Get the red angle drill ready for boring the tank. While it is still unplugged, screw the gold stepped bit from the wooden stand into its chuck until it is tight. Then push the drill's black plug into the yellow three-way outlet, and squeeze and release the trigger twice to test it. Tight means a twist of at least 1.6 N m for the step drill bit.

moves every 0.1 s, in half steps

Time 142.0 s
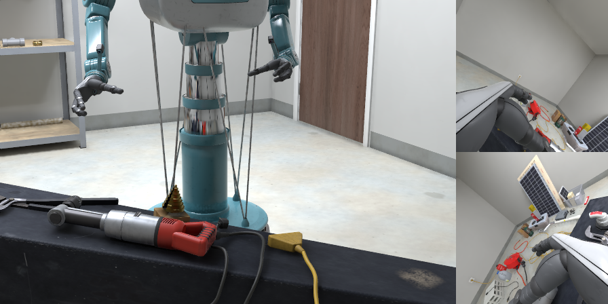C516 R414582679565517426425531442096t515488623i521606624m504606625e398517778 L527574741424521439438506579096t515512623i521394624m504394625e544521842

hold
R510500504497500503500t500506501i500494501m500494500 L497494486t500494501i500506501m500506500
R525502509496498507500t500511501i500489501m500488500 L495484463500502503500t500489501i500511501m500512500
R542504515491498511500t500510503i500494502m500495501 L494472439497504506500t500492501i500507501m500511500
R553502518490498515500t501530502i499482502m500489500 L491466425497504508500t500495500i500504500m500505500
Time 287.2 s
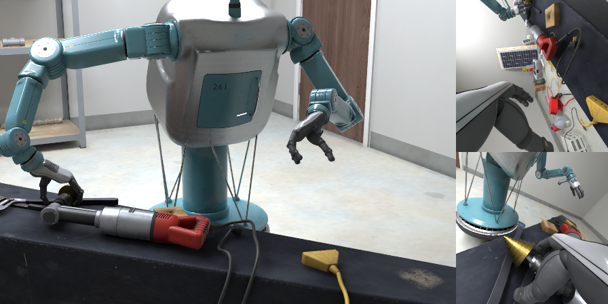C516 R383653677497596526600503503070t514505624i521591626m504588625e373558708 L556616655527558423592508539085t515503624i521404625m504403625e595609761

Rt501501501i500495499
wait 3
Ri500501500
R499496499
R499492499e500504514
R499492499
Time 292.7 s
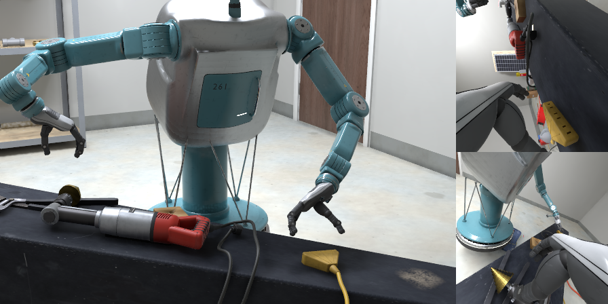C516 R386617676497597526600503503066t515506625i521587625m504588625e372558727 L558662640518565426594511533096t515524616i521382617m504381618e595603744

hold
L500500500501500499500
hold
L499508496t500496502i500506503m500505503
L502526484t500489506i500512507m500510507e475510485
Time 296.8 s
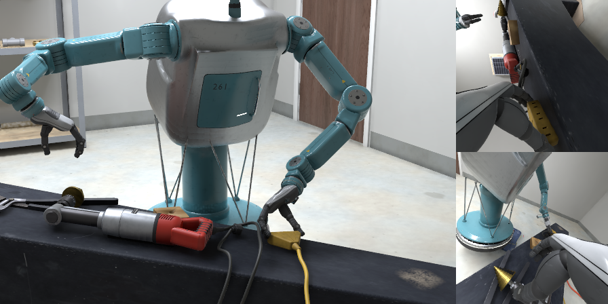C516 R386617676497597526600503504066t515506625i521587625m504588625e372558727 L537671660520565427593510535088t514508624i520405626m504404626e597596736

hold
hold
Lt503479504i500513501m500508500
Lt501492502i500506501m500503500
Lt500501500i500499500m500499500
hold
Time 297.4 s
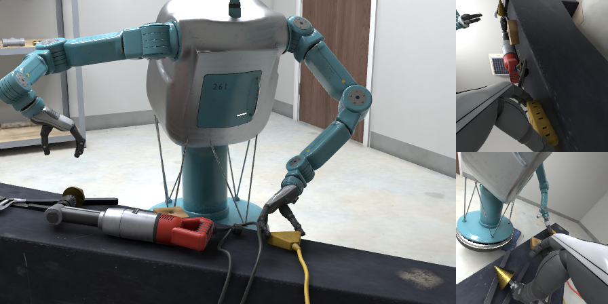C516 R386617675497597526600503504066t515506625i521587625m504588625e372558727 L537671660520565427593510535092t514510624i520403625m503402625e597596736

Lt501501499i500499500m500499500
Lt501501499i500499500m500498500
Lt501503499i500496500m500495500
Lt500507497i500490498m501488499
Lm501487498
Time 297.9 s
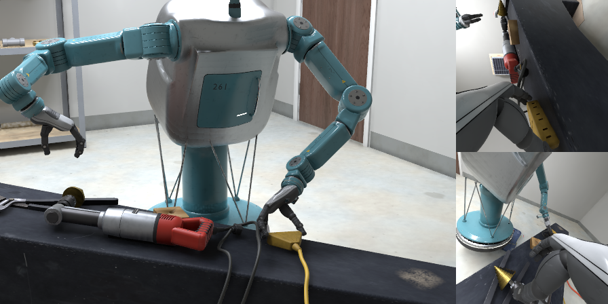C516 R386617675497597526600503504066t515506625i521587625m504588625e372558727 L537671660520565427593510535096t515516621i520394624m503394625e597596737

Lt500502499i501496498m501490497
Lt500498501m501494498
L499500501
L496500504m502498500
Lm502499499
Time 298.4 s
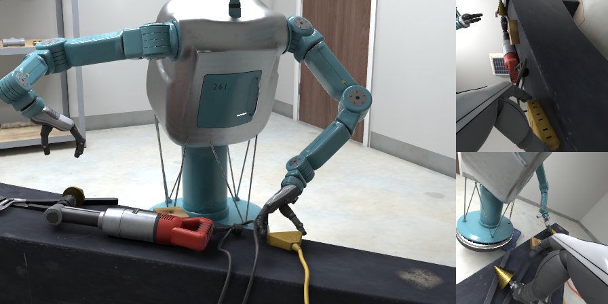C516 R387617675497597526600503503066t515506625i521587625m504588625e372558727 L537671661520565427593510535096t515515622i521396625m504388624e597597737

L499500504m502500499
L501492501499502501500m502500499
L503482503m502500500
L507470502500502500500
L510464502
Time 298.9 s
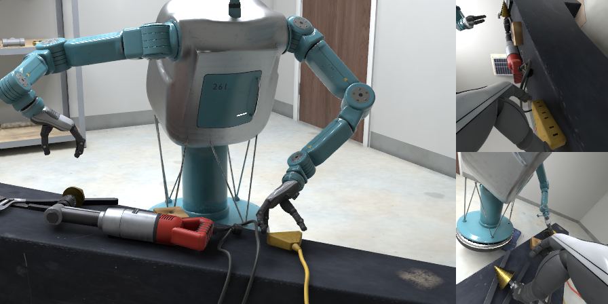C516 R386617675497597526600503504066t515506625i521587625m504588625e372558727 L538668661519566427593511534096t515514622i521396625m506390624e600595737

L516460502m499500500
L521456502m499502500
L537452503m499502501e540456503
L554448506e548448515
L568442510e556444529
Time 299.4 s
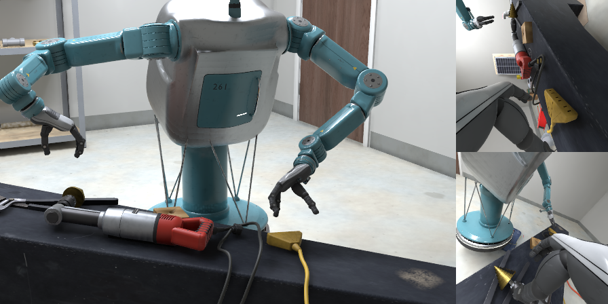C516 R387616675497597526600503504066t515506625i521587625m504588625e372558727 L547654662519565427593511534096t515514622i521396625m505391624e609584738

L576440512e556442540
L582440513e554442548
L582438513e550442552
L582438513e543444556
L580438511e536446557
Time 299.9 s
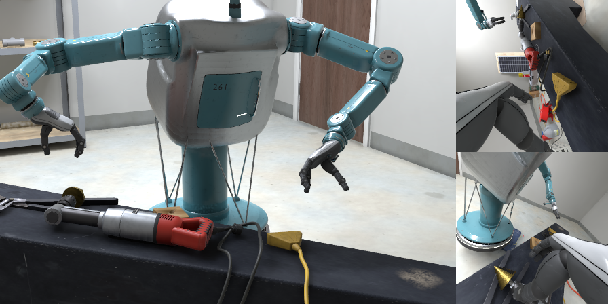C516 R387616675497597526600503504066t515506625i521587625m504588625e372558727 L568638666519566427593511534096t515514622i521396625m505391624e623569750

L569446511e527454551
L555460508
L535476505
hold
hold
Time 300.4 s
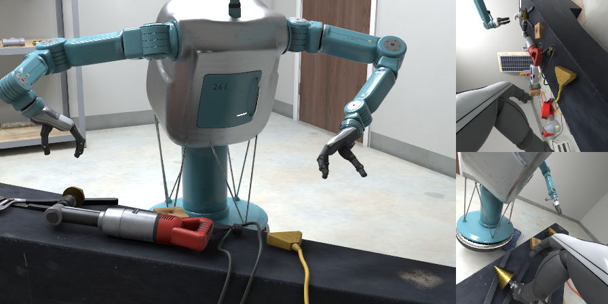C516 R387617676497597526600503504066t515506625i521587625m504588625e372558727 L578630667519566427593511534096t515514622i521396625m505391624e627562759

hold
hold
hold
hold
L499502499
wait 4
R503502497497500497500
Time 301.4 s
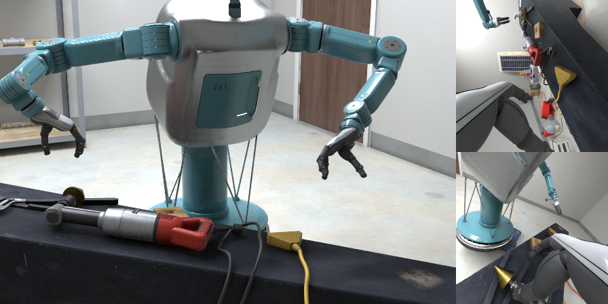C516 R386617676497597526600503503066t515506625i521587625m504588625e372558727 L578631667519565427593511534096t515514622i521396625m505391624e627562759

R513506493493500493500
R524510485490498487500
R536514479486496483500
R547518471481494477500e503518494
R557520464475494471500e503520492
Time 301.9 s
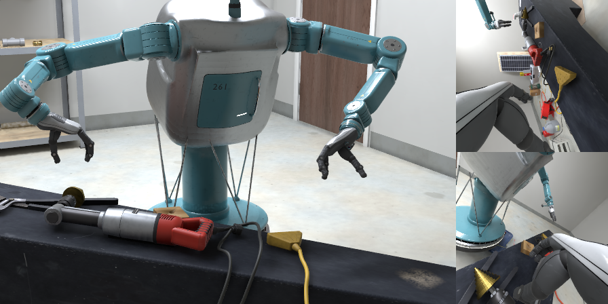C516 R396620670511599513599488507066t515506625i521587625m504588625e373562726 L578631667519565427593511534096t515514622i521396625m505391624e627562759

R567518457469494466500e506528489
R577514450465496461500e509538486
R586510442461498460500e510540485
R593504435457500458500e513544482
R599498429454504455500e516548479
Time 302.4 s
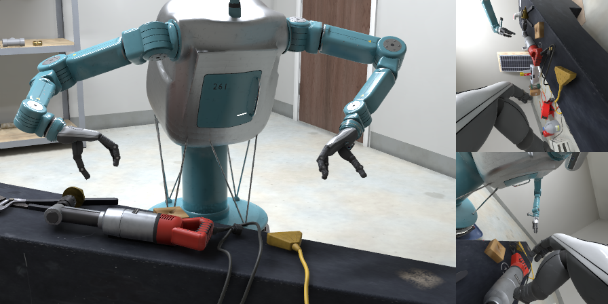C516 R419622654544588482589459519066t515506625i521587625m504588625e375571722 L578631667519565427593511534096t515514622i521396625m505391624e627562759

R600490422454508455500e517546475
R602484418453512457500e520548469
R602476412453518460500e525550465
R598474411455522463500e527548462
R593472410459526467500e530544457
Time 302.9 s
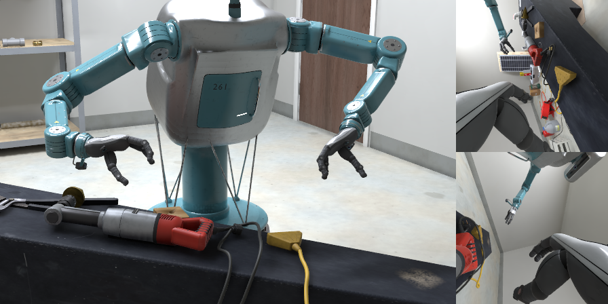C516 R446616630565553445574439529066t515506625i521587625m504588625e380583713 L578631667519565427593511534096t515514622i521396625m505391624e627562759

R591476409464530471500e533542454
R589480414471532478500e535538450
R588490418476532487500e536532445
R586498422483532497500e539526443
R584510432489530505500e539520440
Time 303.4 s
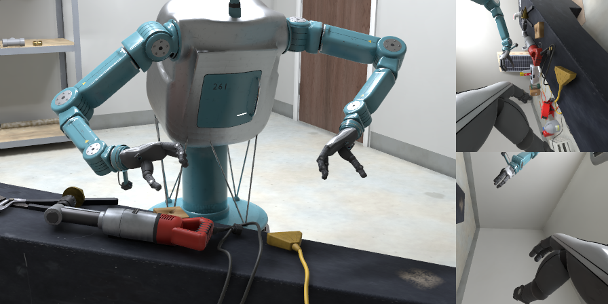C516 R468612607551530419574436522066t515506625i521587625m504588625e390592699 L578631667519565427593511534096t515514622i521396625m505391624e627562759

R587520443494524514500e539514440
R588534456500518525500e539506437
R588540470502510534500e539498437
R584548483506504541500e538492436
R575552491509498547500e536486437
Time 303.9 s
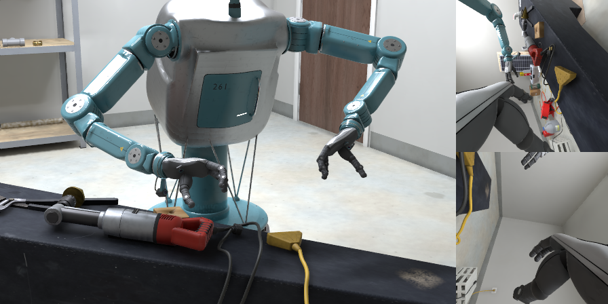C516 R490623598532542415590459513066t515506625i521587625m504588625e400593683 L578631667519565427593511534096t515514622i521395625m505391624e627562759

R562554498515494550500e536480440
R547552499523494547500e538476441
R533548502535494544500e539474443
R523538506542496540500e539474448
R517524514546496533500e539474454
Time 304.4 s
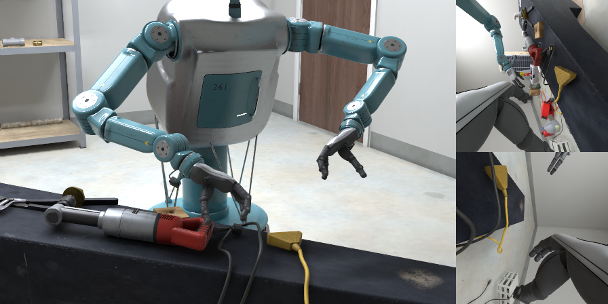C516 R499636599513572432599493512066t515506625i521587625m504588625e410588669 L578631667519565427593511534096t515514622i521395625m505391624e627562759

R512512524548496529500
R511504534548494526500
R509496541546492525500
R508488545542488523500
R505480548538484522500e529474472
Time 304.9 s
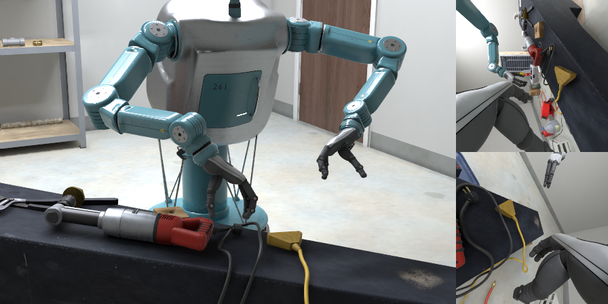C516 R501636610498594465597510521066t515506625i521587625m504588625e419583660 L578631667519565427593511534096t515514622i521395624m505391624e627562759

R501476547535484519500e526472475
R499474545531482517500e524474479
R498474541527482516500e523480483
R497472537524484513500e519482485
R495476530520486512500e516484488
